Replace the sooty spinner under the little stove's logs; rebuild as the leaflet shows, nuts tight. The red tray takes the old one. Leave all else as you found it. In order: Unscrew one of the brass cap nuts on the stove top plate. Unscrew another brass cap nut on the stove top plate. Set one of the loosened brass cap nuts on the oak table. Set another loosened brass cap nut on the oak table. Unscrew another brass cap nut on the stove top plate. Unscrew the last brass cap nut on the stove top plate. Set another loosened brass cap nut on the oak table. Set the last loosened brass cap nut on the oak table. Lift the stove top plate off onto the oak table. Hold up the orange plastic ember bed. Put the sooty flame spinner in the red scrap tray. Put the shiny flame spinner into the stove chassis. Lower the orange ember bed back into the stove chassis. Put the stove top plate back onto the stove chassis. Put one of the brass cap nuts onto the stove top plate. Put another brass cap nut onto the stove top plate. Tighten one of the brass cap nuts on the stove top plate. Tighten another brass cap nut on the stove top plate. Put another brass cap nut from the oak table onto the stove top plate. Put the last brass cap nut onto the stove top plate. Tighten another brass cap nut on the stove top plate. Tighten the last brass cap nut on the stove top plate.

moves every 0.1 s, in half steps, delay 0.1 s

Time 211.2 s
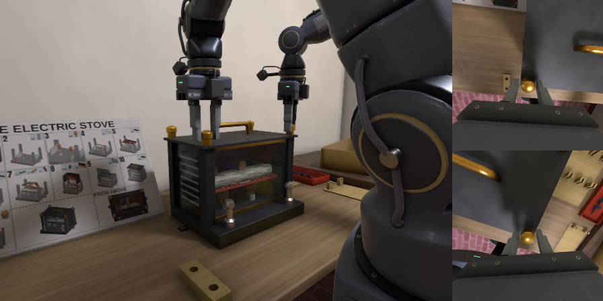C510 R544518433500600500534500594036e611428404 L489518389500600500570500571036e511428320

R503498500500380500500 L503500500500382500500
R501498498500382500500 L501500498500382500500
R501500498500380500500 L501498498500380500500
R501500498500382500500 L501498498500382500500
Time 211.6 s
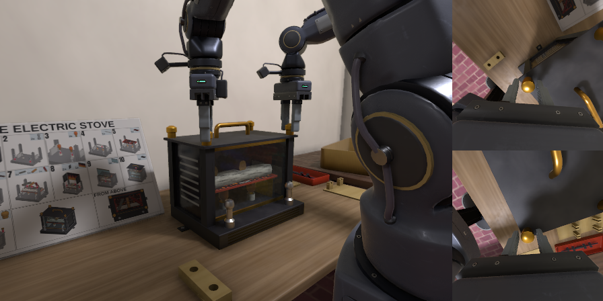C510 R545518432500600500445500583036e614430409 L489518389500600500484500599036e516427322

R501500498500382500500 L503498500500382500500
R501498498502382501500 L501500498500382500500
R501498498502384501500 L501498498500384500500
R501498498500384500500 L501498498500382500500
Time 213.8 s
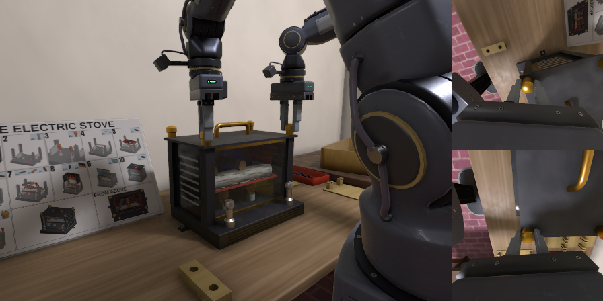C510 R545518433500600500450500587026e613430408 L489518389500600500491500600026e515427322

R501498498500620500500 L503498497501620498500
R501498498500620500500 L503498497500620500500
R501498498500616500500 L503498497500616500500
R501498498500618500500 L503498497500618500500
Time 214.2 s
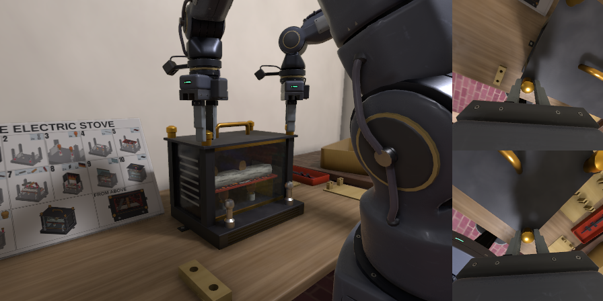C510 R545518433500600500521500598026e612429405 L489518389500600500560500580026e512428321

R501498498500620500500e482492475 L503498497500620500500
R501498498500620500500 L504498495501620498500
R501498498500614500500 L502498494501616498500
R501498498500590500500 L501498496500600500500
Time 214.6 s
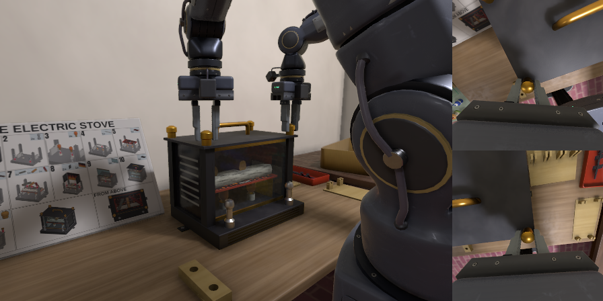C510 R545518433500600500587500549026e609427400 L489518389500600500600500508026e509429319

R501498498500566500500 L501498496500584500500
R501498498500556500500 L501498496500578500500
R501498498500554500500 L501498496500578500500e481510495
R501498498500554500500 L501498496499576502500
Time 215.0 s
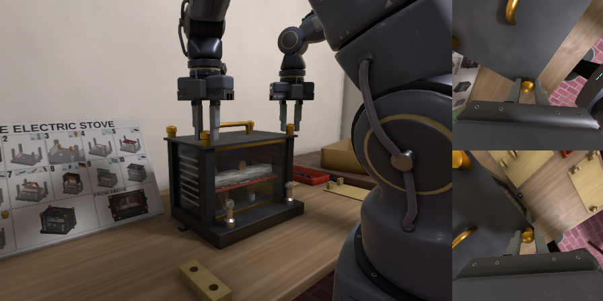C510 R545518433500600500600500504026e607426398 L489518389500600500587500450027e507430318

R501498498500554500500 L501498496500578500500
R501498498500556500500 L501498498500580500500
R501498498500552500500 L504498498500576500500
R501498498500534500500 L504498498500550500500
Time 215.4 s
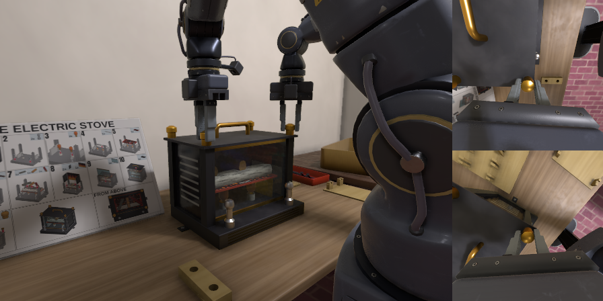C510 R545518433500600500593500464027e605426395 L489518389500600500545500410027e503432316

R501500498 L504498498500522500500
hold
hold
L504498498498530499500
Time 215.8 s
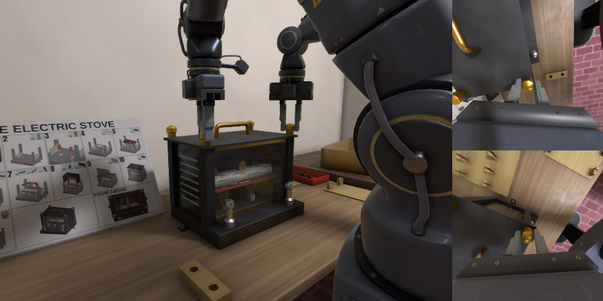C510 R545518433501600500591499459026e605426395 L489518389500600500536500407026e503432316

L504498498500556500500
L503498497500546500500
hold
hold
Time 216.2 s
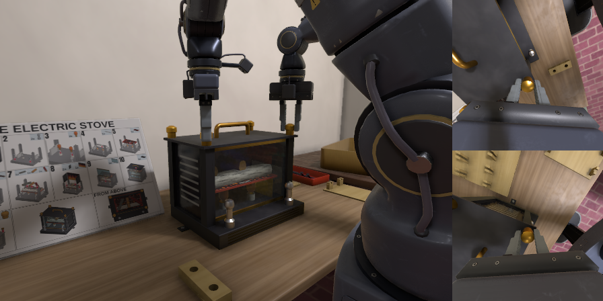C510 R545518433501600500591499459026e605426395 L489518389500600500511500401027e502433316

hold
R501500498500504500524 L503500497500502500524
hold
hold
hold
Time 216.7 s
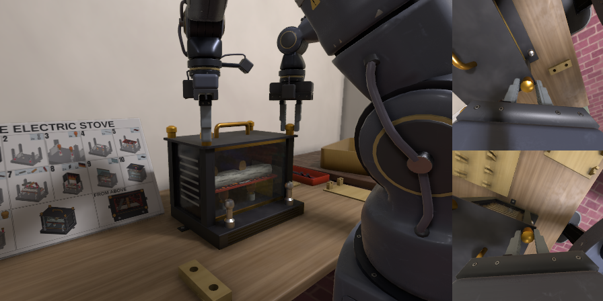C510 R545518432501600500591499459027e605426395 L489518389500600500510500400048e502433316

hold
L503498500
hold
hold
R501488498 L501490498
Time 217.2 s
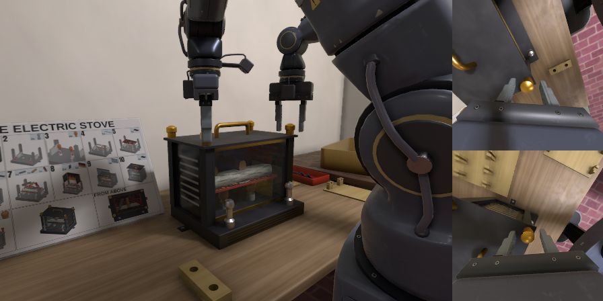C510 R545518432501600500591499458050e605426395 L489518389500600500510500400050e502433316

R501470498 L501476498
R504450498502496501500 L503456497
R512436497500492500500 L503442497500498500500
R536440493500474500540 L501444483500478500540
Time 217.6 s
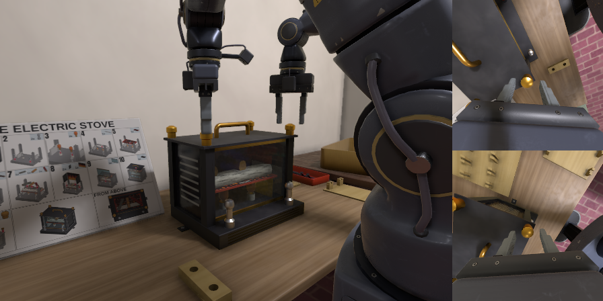C510 R545512432500600500591500459050e607425394 L489513389500600500510500400050e503432315

R574456488500444500540 L500456462500444500540
R604472479500420500540 L499472443498416499540
R616478477500412500540 L498482435498406499540
R603482480500422500540 L497488433500402500540
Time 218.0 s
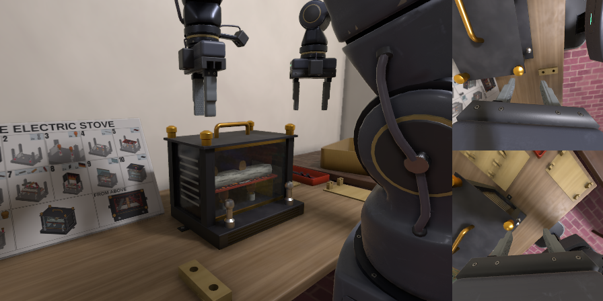C510 R560503430500600500600500499072e623423392 L489504381500600500550500413060e508429308

R575488486498442499531 L497490433500402500540
R543494491498464499500 L496490435500404500528
L494490434498402499500
L498490442498414499500
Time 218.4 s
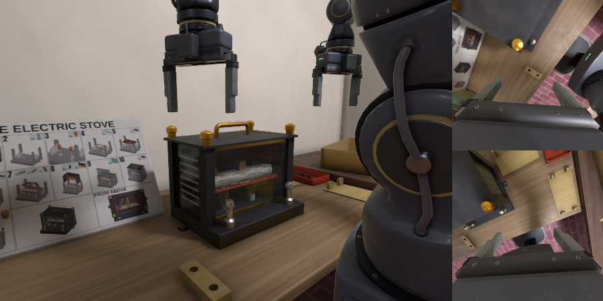C510 R574501427500600500593500536110e639423389 L488503367500600501593500464110e516425298

R501498498 L499492453498432499500
L501494470500458500500
hold
L501498496499496502500
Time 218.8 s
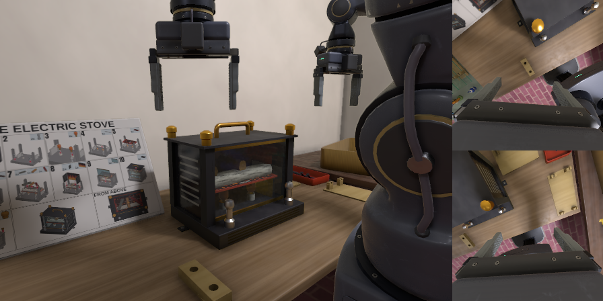C510 R574501427500600500593500536110e640423389 L487501359500600501600500506110e521424291

hold
hold
hold
hold
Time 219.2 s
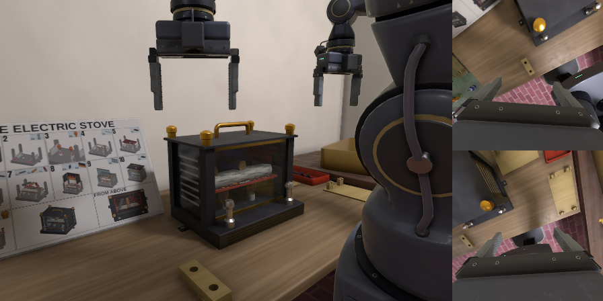C510 R574501427500600500593500536110e639423389 L487501359500600500600500507110e521424291

hold
hold
hold
hold
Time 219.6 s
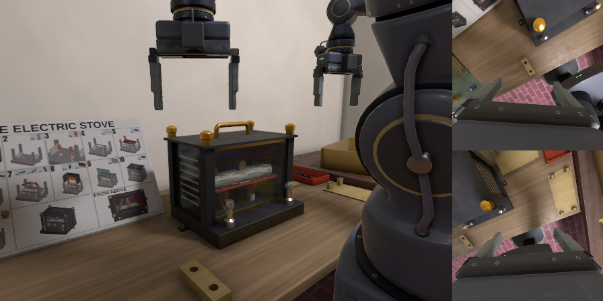C510 R574501427500600500593500536110e639423389 L487501359500600500600500506110e521424291

hold
